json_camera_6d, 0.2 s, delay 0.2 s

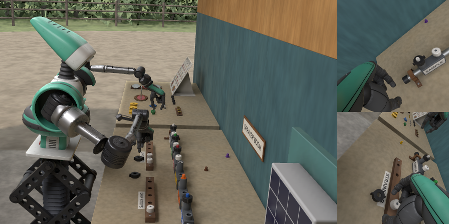R -131 170 1902, -5 96 28, 15 -27 95, 30, tips 15 16 124, 15 78 125, 6 44 74, -10 40 66, -22 39 59. L -59 -26 2243, -4 96 29, -100 -2 -6, 12, tips 15 -28 125, 15 -66 126, 7 -44 74, -10 -40 66, -22 -39 60. Base. Camera 1632, 4 -96 -28
{"right": {"position": [-0.131, 0.170, 1.902], "rotation": [-0.987, -0.089, 0.134, 0.153, -0.270, 0.951], "gripper": 0.030, "thumb": [0.015, 0.016, 0.124], "index": [0.015, 0.078, 0.125], "middle": [0.006, 0.044, 0.074], "ring": [-0.010, 0.040, 0.066], "little": [-0.022, 0.039, 0.059]}, "left": {"position": [-0.059, -0.026, 2.243], "rotation": [0.056, 0.288, -0.956, -0.998, -0.022, -0.065], "gripper": 0.012, "thumb": [0.015, -0.028, 0.125], "index": [0.015, -0.066, 0.126], "middle": [0.007, -0.044, 0.074], "ring": [-0.010, -0.040, 0.066], "little": [-0.022, -0.039, 0.060]}, "base": [0.000, 0.000, 0.000]}

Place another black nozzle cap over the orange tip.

{"right": {"position": [-0.145, 0.190, 1.936], "rotation": [-0.999, -0.052, -0.010, 0.005, -0.282, 0.960], "gripper": 0.030, "thumb": [0.015, 0.016, 0.124], "index": [0.015, 0.078, 0.125], "middle": [0.006, 0.044, 0.074], "ring": [-0.010, 0.040, 0.065], "little": [-0.021, 0.039, 0.059]}, "left": {"position": [-0.059, -0.026, 2.242], "rotation": [0.055, 0.287, -0.956, -0.998, -0.022, -0.064], "gripper": 0.013, "thumb": [0.015, -0.028, 0.125], "index": [0.015, -0.066, 0.126], "middle": [0.007, -0.044, 0.074], "ring": [-0.010, -0.040, 0.066], "little": [-0.021, -0.039, 0.060]}, "base": [0.000, 0.000, 0.000]}
